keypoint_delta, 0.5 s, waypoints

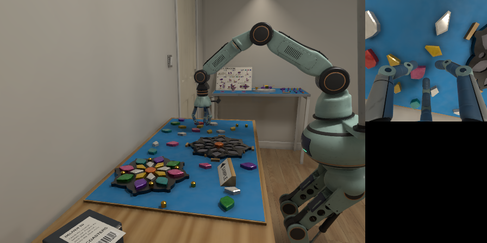R 103 364 1298, 1 100 -1, -39 0 -92, 42, tips 0 -29 147, 26 15 146, -25 15 146. Base. Camera 433, -1 26 96, 100 3 0

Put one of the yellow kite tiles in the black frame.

R483516584494499498506499503t500500500i500500500m501500500 B500500500
